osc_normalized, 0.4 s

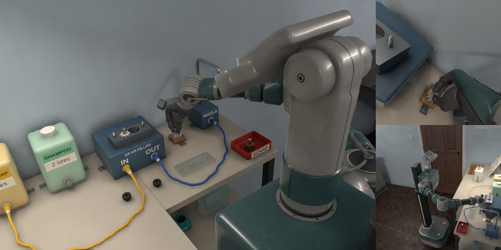R 723 -166 847, 0 -1 -100, 100 1 0, 4, tips 15 37 124, 24 56 125, 6 55 125, -10 41 58, -22 40 53. Base. Camera -149 300 1491, 73 -43 -54, -55 -83 -7

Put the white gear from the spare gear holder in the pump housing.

[-0.003, 0.017, 0.127, 0.001, 0.000, -0.007, 1.00, 0.000, 0.000, 0.000, 0.000, 0.000, 0.000, 0.000, 0.000, 0.000, 0.000, 0.004, -0.007, -0.001, 0.003, -0.006, 0.000, 0.000, 0.000]
